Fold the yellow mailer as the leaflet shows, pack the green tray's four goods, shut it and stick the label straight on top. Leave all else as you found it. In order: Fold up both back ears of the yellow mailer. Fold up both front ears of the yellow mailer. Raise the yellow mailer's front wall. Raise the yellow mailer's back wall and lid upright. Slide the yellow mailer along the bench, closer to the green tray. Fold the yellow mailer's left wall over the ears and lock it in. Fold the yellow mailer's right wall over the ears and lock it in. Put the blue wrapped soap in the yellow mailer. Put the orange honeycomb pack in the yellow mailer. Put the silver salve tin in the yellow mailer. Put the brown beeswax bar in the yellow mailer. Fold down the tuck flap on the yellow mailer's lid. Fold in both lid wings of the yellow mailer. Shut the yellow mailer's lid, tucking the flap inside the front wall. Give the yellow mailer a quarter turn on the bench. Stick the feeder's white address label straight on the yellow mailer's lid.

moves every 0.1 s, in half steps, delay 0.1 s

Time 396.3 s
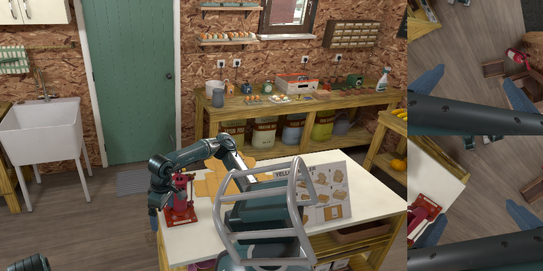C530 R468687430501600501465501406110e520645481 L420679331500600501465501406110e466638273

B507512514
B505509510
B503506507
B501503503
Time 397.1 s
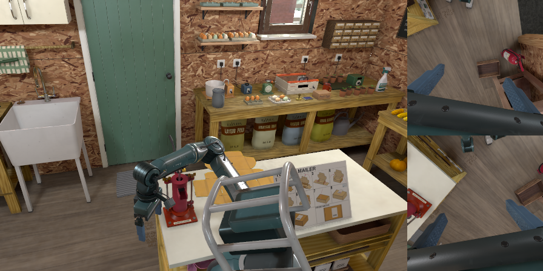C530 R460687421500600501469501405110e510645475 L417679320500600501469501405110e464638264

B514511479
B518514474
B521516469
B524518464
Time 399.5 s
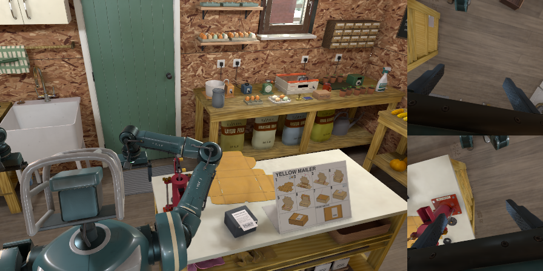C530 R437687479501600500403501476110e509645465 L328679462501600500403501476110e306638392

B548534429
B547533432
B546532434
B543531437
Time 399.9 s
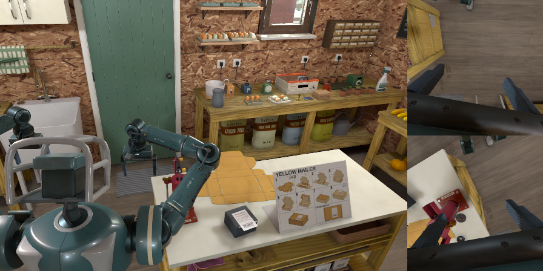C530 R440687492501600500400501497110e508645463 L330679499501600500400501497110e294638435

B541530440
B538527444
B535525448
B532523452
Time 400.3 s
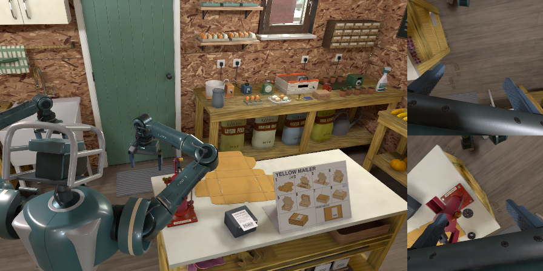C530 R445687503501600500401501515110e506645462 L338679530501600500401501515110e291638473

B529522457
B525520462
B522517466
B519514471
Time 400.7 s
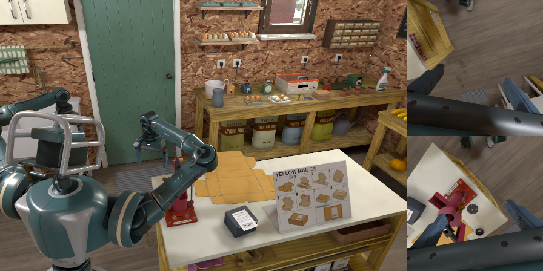C530 R450687510501600499404501528110e505645462 L347679551501600500404501528110e293638501

B516512476
B512510482
B509507487
B505504492
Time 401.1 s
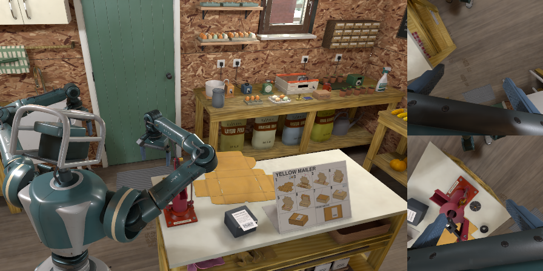C530 R453687514501600499406501535110e504645461 L354679562500600500406501535110e296638516

B503502497
B505503500
B511507500
B519513499
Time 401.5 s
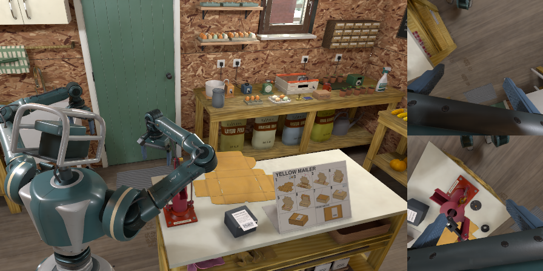C530 R453687514501600500407501537110e504645462 L355679564500600500407500536110e296638520

B527518498
B534522498
B541526498
B545529498
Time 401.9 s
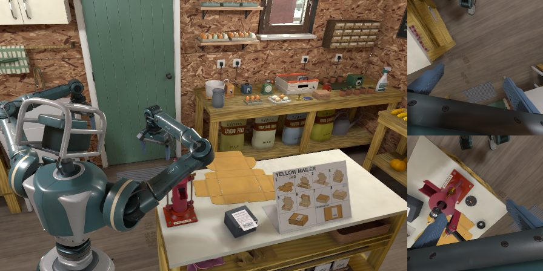C530 R451687527501600500407501537110e502645474 L353679576501600500407500537110e294638532

B550532497
B553534497
B556536497
B557537497
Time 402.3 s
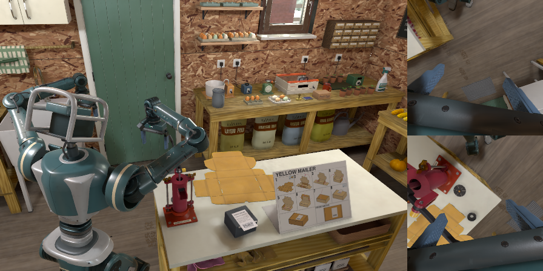C530 R447687551501600500407501538110e497645498 L349679601501600500407501537110e290638558

B559537497
B559537497
B558537497
B556536497
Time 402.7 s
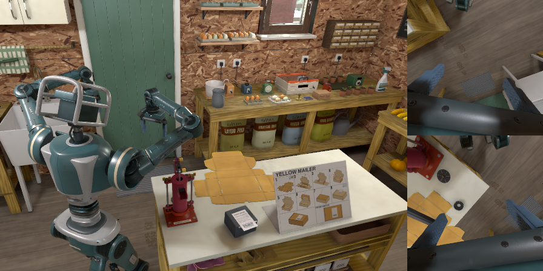C530 R442687580501600499408501538110e492645526 L345679631501600500408501538110e285638588

B552534497
B548531497
B544528498
B539525498
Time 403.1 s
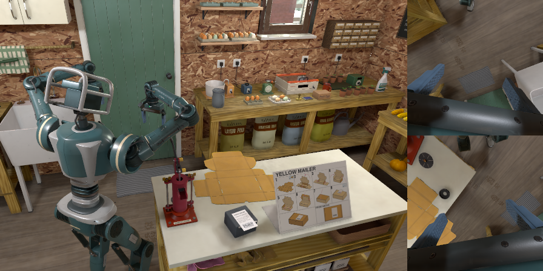C530 R438687606501600499408501539110e487645551 L341679658501600500408501539110e281638615

B532520498
B525516499
L501498496 B518512499
B511507499
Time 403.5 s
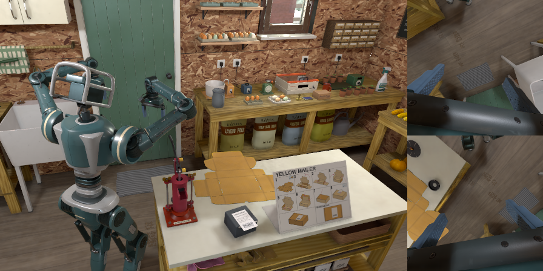C530 R435687622501600499408501540110e484645568 L339679675501600500408501540110e278638632

hold
B501500500
B501501500
B502502500
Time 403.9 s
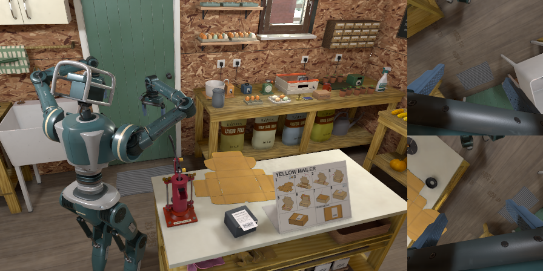C530 R435687625501600499408501540110e484645571 L339679678501600500408501540110e278638636

B503502500
B504502500
B505503500
B505504500
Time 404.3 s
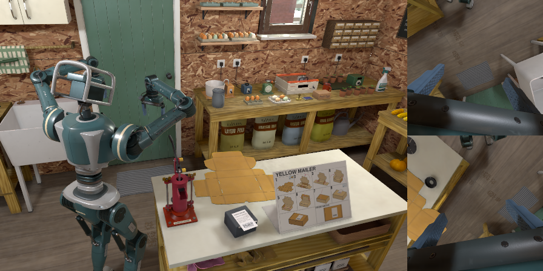C530 R435687626501600499408501540110e484645572 L338679679501600500408501540110e278638637

B506504500
B507504500
B507504499
B507505499
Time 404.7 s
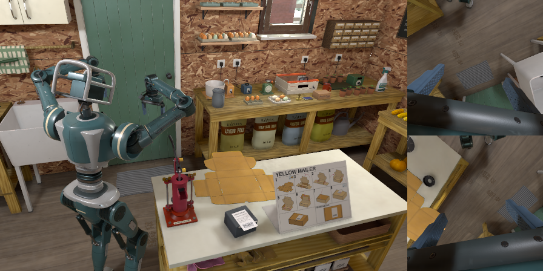C530 R434687629501600499408501540110e483645575 L338679682501600500408501540110e277638640

B508505500
B508505500
B509505500
B509506499
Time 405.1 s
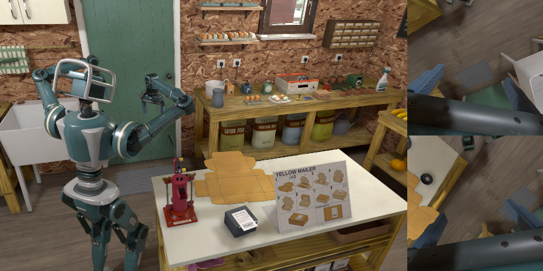C530 R434687633501600499408501540110e483645579 L337679686501600500408501540110e277638644

B509506499
B509506499
B509506500
B509506500
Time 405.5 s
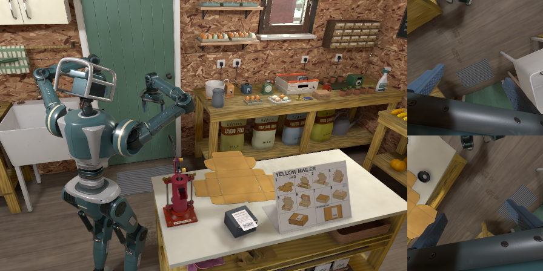C530 R433687638501600499408501540110e482645583 L337679691501600500408501540110e276638649

B509506500
B509506499
B509506499
B508505500
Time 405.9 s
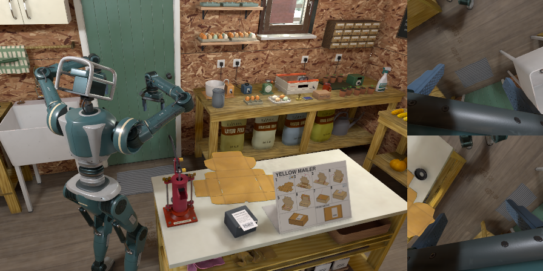C530 R432687642501600499408501540110e481645587 L336679696501600500408501540110e275638653

B508505500
B508505500
B507505499
B506504499
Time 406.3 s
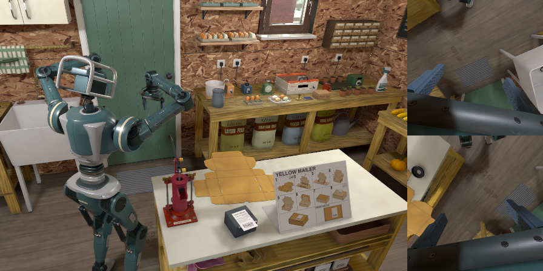C530 R432687646501600499409501540110e480645591 L336679700501600500408501540110e275638658

B506503500
B506503500
B505503500
B504503500
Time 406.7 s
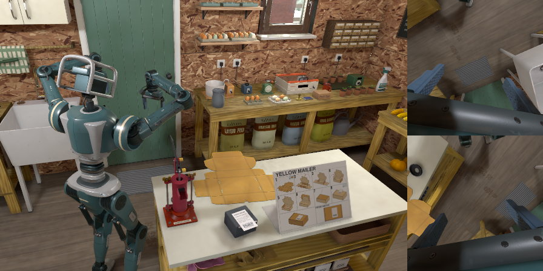C530 R432687649501600499409501540110e480645594 L335679703501600500408501540110e275638661

B503502500
B502502500
hold
hold
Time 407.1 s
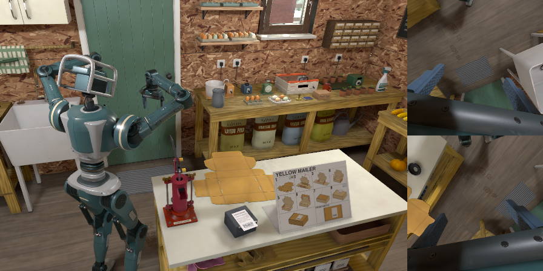C530 R431687651501600499409501541110e480645596 L335679704501600500408501540110e274638662

hold
hold
hold
hold
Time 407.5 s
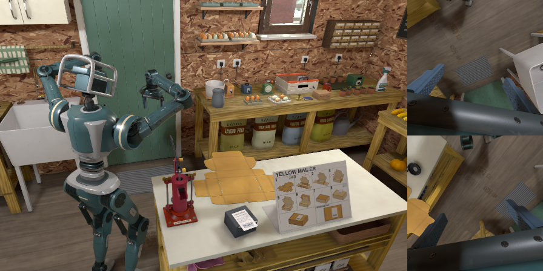C530 R431687651501600499409501541110e480645596 L335679704501600500408501540110e274638662

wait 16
B501501497
B502503493
B503505487
B504508482
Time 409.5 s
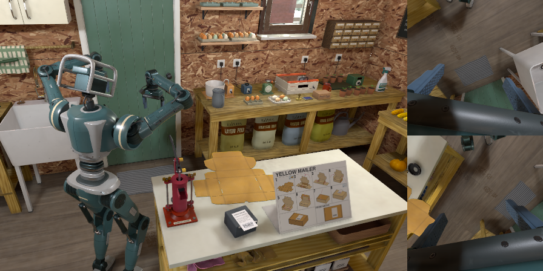C530 R432687651501600499409501541110e480645595 L336679705501600500409501541110e275638664

B505510477
B507512473
B508513468
B509515463
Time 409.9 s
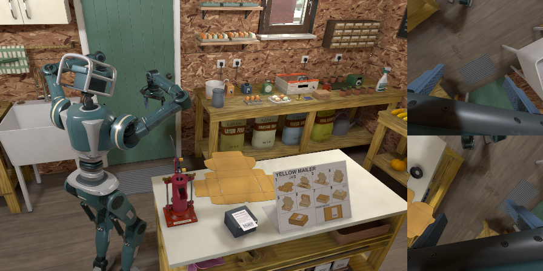C530 R433687650501600499412501547110e478645591 L342679710501600500412501547110e278638673

B510517458
B512519454
B513521450
B514523446
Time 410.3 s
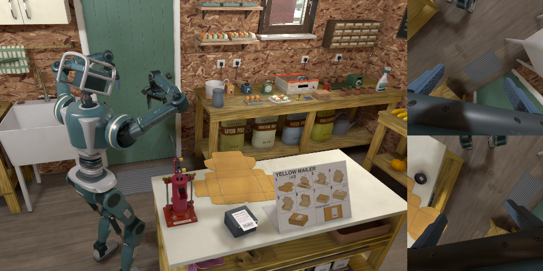C530 R437687647501600499418501557110e475645584 L354679718501600500418501557110e286638689

B515524443
B516525439
B517527434
B518528431
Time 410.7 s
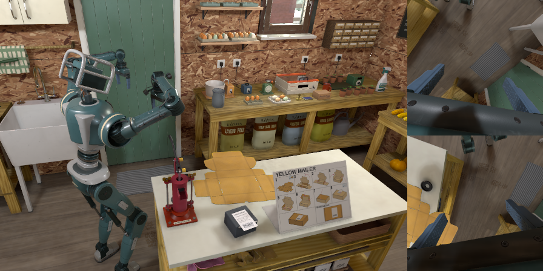C530 R442687643500600499429501571110e468645575 L372679728500600500429501570110e300638710

B519529428
B520530425
B520531423
B521532421
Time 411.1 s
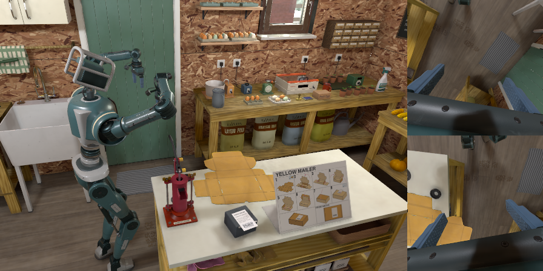C530 R447687637500600499446501584110e458645564 L396679734500600500446501584110e323638732

B522534418
B523534416
B523534415
B523535414
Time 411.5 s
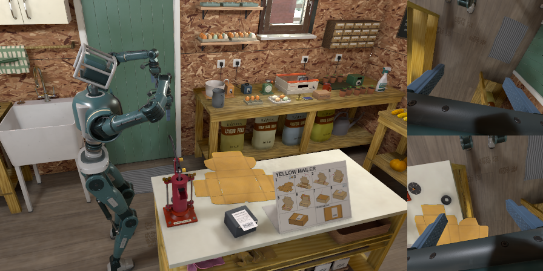C530 R451687629500600499468501595110e444645556 L425679736500600499467501594110e353638752

B523535413
B523535413
B524535412
B523535413
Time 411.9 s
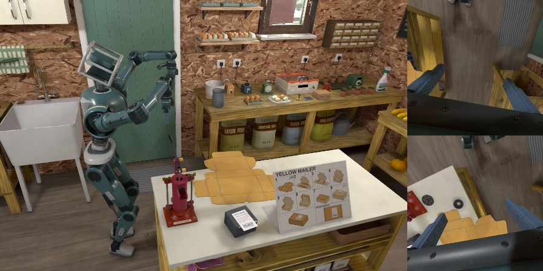C530 R453687619500600499493501600110e427645550 L456679729500600499493501600110e390638763

B523536412
B523536412
B524535413
B524535414
